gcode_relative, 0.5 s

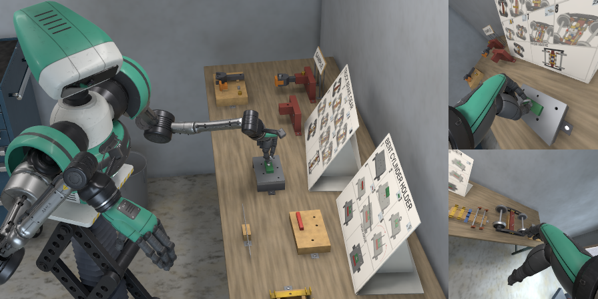R 408 -437 486, 0 0 -100, 100 0 0, 96, tips 15 -12 123, 21 106 124, 4 106 125, -13 107 122, -28 104 102. L 397 484 92, 1 -1 -100, -16 -99 0, 3, tips 15 -34 125, 16 -61 125, 7 -43 74, -10 -40 66, -21 -39 60. Base. Camera 937 -1313 1425, -30 77 -57, 94 34 -4

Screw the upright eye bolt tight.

T2 G91 G1 X-1.1 Y-1.6 Z-0.3 A0.8 B0.3 C-55.8 S0.0
T2 M100 (thumb) 0.6 -1.0 -0.8
T2 M100 (index) 1.4 7.3 0.3
